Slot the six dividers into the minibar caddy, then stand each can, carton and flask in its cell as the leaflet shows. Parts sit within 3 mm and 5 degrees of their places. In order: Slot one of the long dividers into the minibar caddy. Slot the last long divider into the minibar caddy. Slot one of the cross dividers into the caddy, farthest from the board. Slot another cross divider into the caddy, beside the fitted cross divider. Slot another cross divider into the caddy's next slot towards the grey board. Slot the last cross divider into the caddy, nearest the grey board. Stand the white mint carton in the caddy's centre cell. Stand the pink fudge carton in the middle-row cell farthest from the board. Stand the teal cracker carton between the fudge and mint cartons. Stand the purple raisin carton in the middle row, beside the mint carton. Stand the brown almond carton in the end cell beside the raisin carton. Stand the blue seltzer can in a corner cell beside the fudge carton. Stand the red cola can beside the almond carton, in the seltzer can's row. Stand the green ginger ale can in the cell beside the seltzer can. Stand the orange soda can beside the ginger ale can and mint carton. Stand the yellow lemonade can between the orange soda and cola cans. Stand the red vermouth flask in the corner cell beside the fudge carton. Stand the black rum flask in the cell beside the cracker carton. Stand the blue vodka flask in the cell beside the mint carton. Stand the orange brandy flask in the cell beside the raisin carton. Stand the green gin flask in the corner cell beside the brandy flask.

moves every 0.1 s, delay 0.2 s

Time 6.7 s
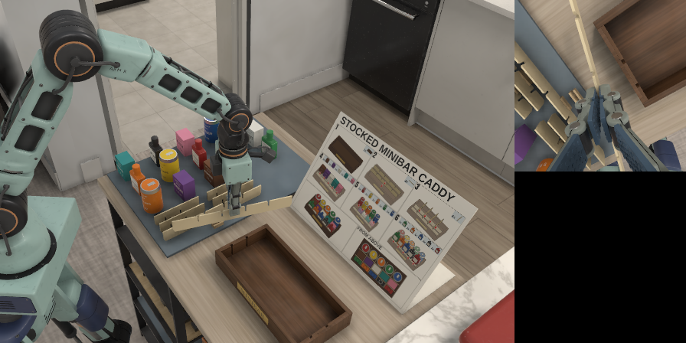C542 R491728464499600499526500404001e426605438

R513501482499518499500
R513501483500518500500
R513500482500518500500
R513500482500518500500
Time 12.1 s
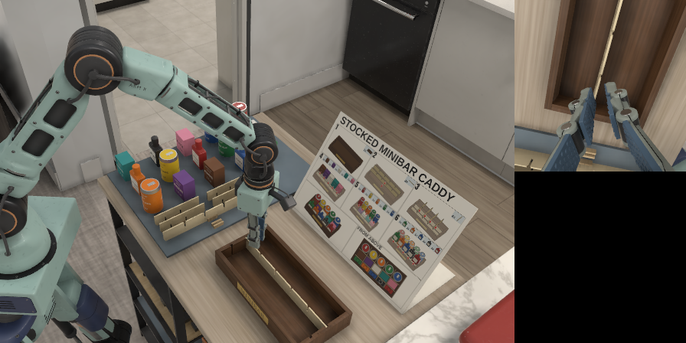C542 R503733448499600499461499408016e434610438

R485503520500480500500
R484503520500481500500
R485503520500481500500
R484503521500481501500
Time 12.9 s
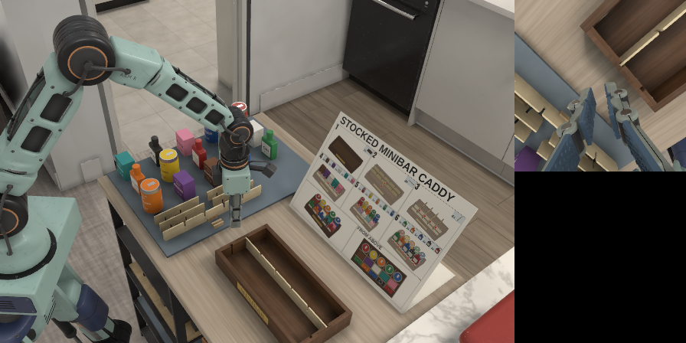C542 R490736466499600499519499402016e429608441

R481504525500482500500
R481504525500483500500
R484503521500487501500
R489502514500492501500
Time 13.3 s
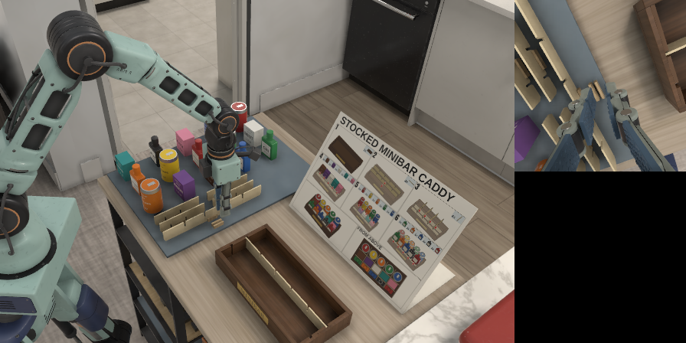C542 R482737476500600499546500411016e427607443

R495501507
R498500502500499500500
hold
hold
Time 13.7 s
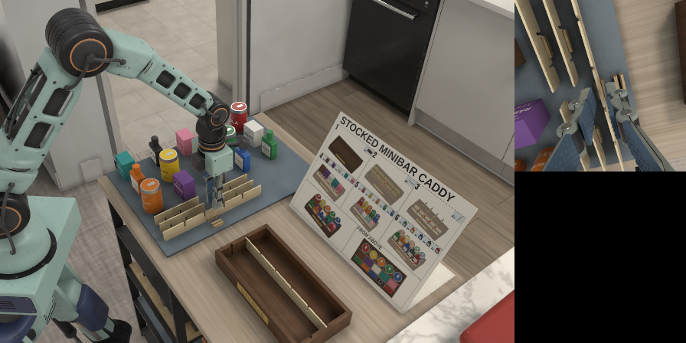C542 R477738483499600499557500418016e427607446

R500504500
R500508500
R500513500501500500500
R500516500
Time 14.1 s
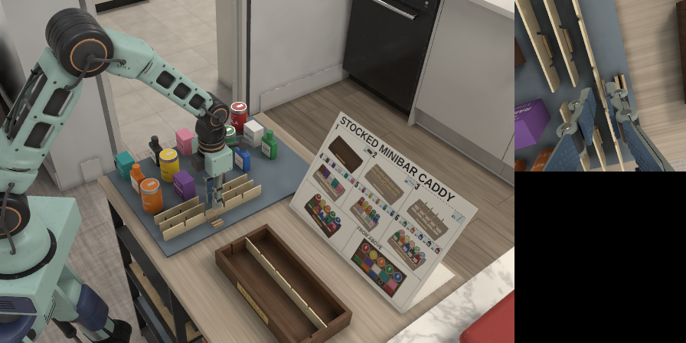C542 R477739483499600499558500418016e427607446

R500514500
R500509500
R500504500
hold
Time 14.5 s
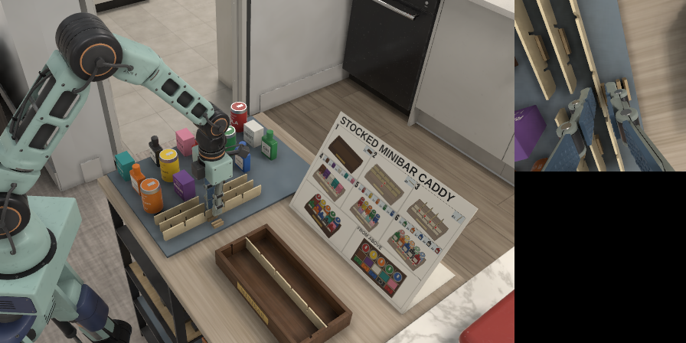C542 R477745483499600500558500418016e430610447

hold
R500500500500500500484
hold
hold
hold
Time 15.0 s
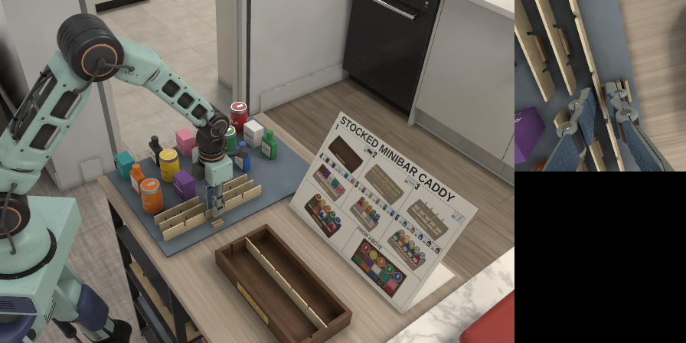C542 R477746483499600500558500418013e430610447

hold
hold
R500499500
R500492500
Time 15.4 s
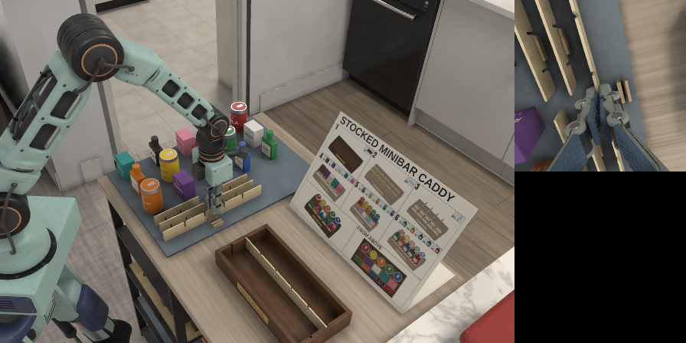C542 R477746483499600500558500418002e430610447

R501483499
R502470497500501500500
R504461493500504500500
R509466483500509500500
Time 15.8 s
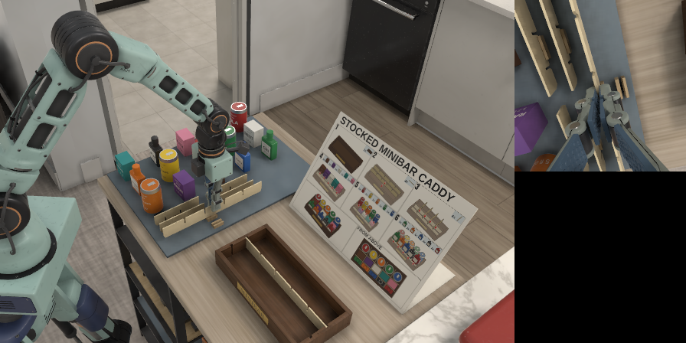C542 R477741483499600500557500418001e428609446

R514478473499514500500
R516490470500518501500
R515496472500519501500
R514500474499518500500
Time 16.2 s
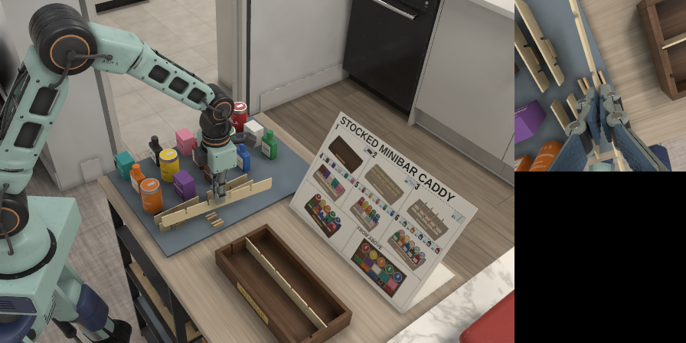C542 R481728474500600500544500410001e422603440

R513501475499518499500
R513501476500518499500
R512500477500519500500
R512500478500519500500
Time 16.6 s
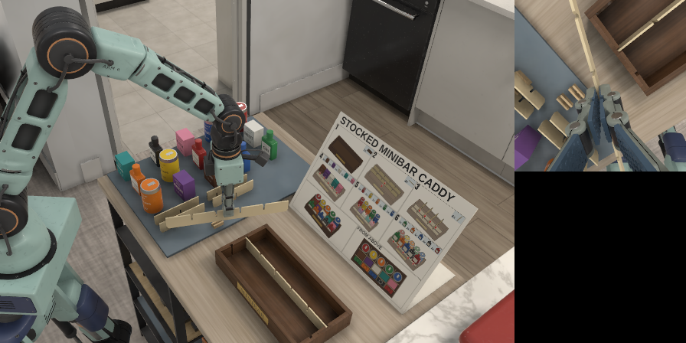C542 R487728463500600500517500401001e423603438

R512501478499518500500
R512501478500518500500
R512501478500518500500
R511501478500518500500
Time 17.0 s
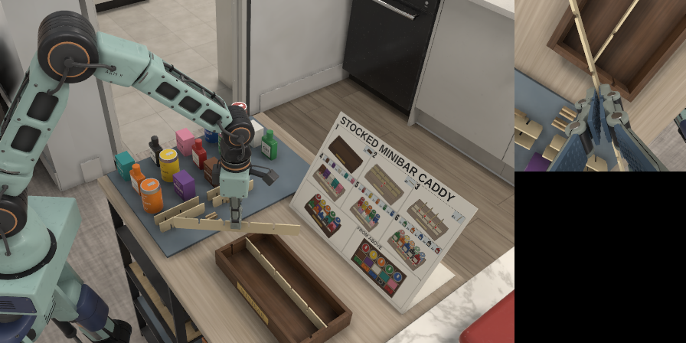C542 R492728453499600500489500401001e425604436

R511501478500519500500
R512500478500518499500
R513500478500518499500
R512501477500518500500
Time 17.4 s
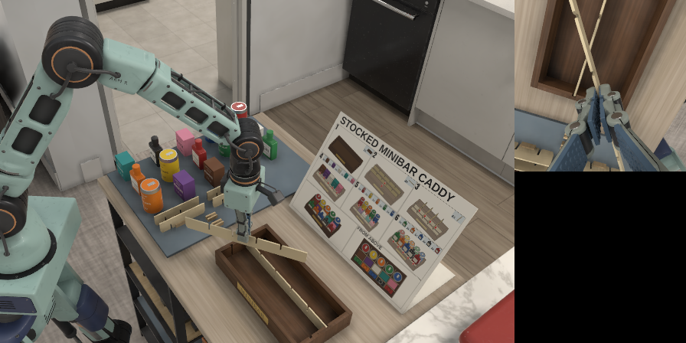C542 R497729444499600500462500408001e428605434

R513501475500519500500
R514501474499518500500
R514502473499518500500
R515504473500518500500
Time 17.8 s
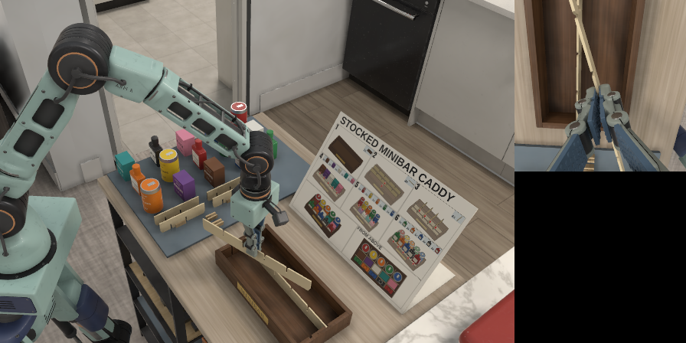C542 R503729433500600500438500422001e431607432

R515506473500516499500
R511509478500511499500
R507509486500507499500
R503506494
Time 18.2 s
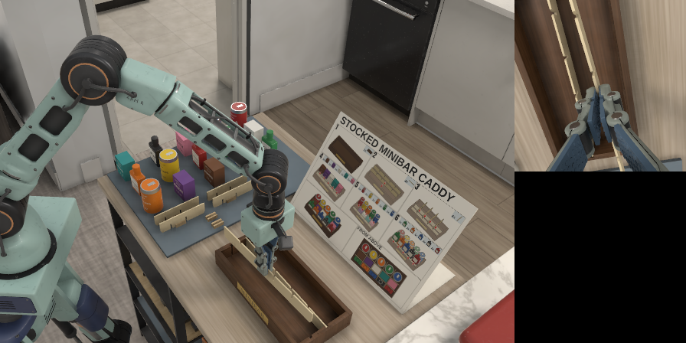C542 R509731422500600500421500439001e436611430

R501502498
hold
hold
R500505500500500501500
R500510500
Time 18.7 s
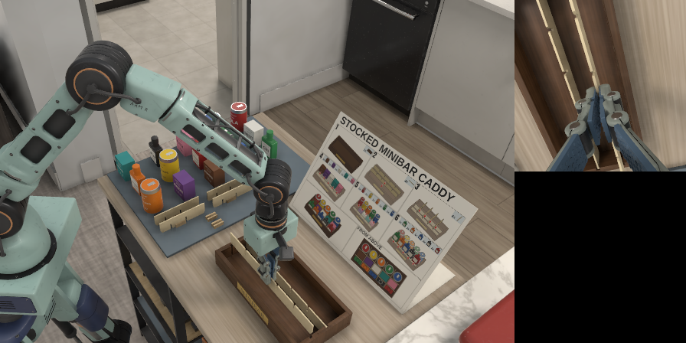C542 R510733419500600500418500442001e438613429

R500515500
R500516500
R499517500
R500517500
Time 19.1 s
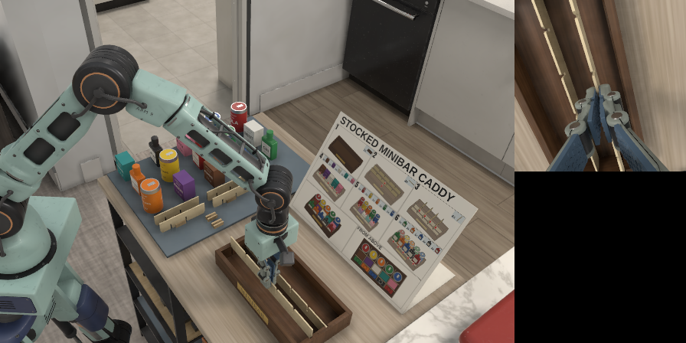C542 R510738419499600500418499442001e441615429

R500515500
R500511500
R500505500
R500502500
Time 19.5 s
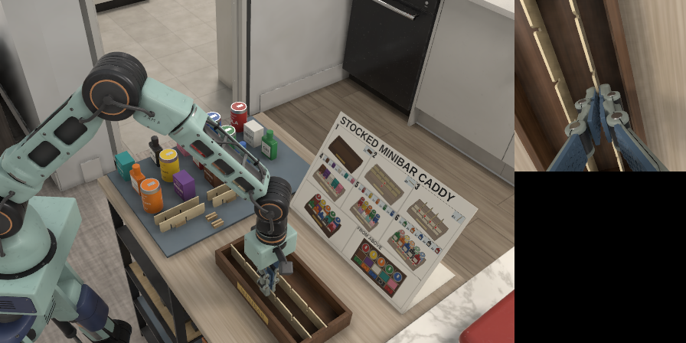C542 R510745419499600500418500442001e444618429

hold
hold
R500501500500500500510
hold
hold
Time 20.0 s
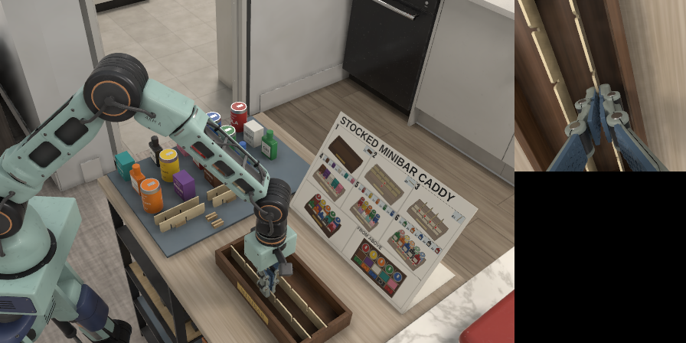C542 R510745419500600500418500442001e444618429

hold
R500495500
R500488500
R496477504499498500500
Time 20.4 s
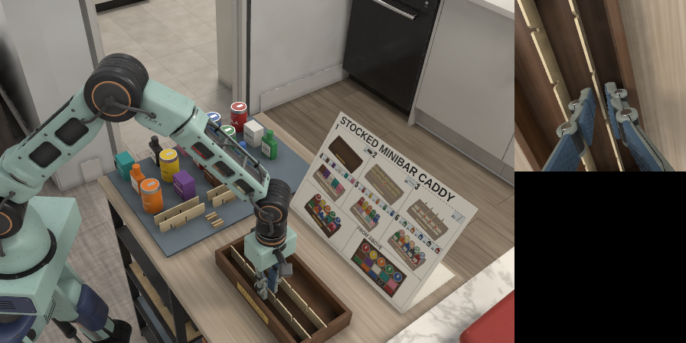C542 R510745419499600500418500442016e444618429

R489468511499494500500
R481470519500489500500
R475483524500484501500
R474496526500482501500
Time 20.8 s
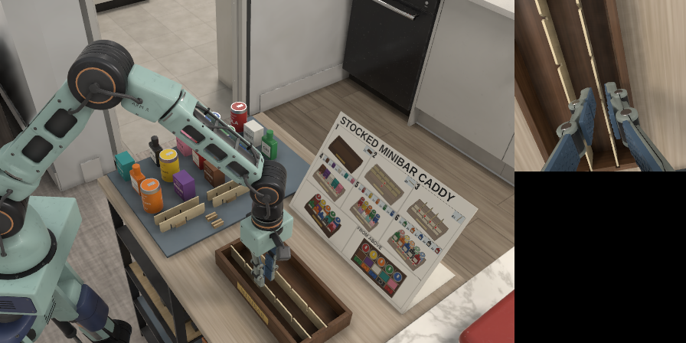C542 R507735422500600499422500437016e439613430

R474502526500481501500
R475503524500481501500
R477503523500480501500
R479503522500481500500
